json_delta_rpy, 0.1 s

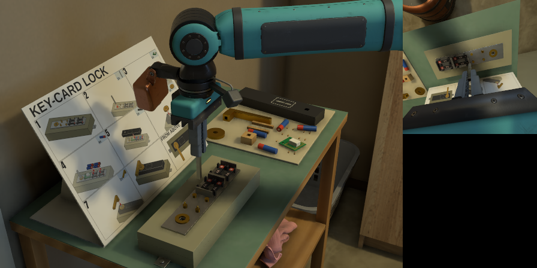R 692 271 159, 0 -1 -100, 8 100 -1, 7. Camera 321 1074 701, 36 -79 -50, -92 -40 -2

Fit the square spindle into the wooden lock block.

{"arm": {"position": {"x": -0.3, "y": 20.3, "z": -4.7}, "grip": 0.00}}
